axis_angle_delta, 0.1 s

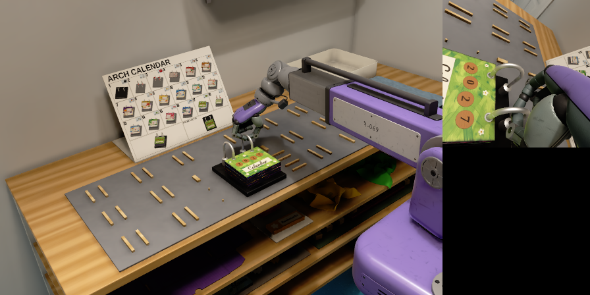R 712 -47 89, 0 0 -100, 52 85 1, 0, tips 17 41 104, 21 53 103, 7 33 74, -8 29 66, -17 31 58. Base. Camera -208 730 785, 69 -51 -51, -62 -78 -6

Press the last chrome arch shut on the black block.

position: 0.0 0.0 0.0; rotation: -0.51 0.85 0.13 0.1; gripper: 1.1; thumb: -0.1 -1.6 0.1; index: -0.3 1.8 0.3; middle: 0.0 0.2 1.0; ring: -0.1 0.1 0.7; little: 0.0 0.1 1.1
base: 0.0 0.0 0.0
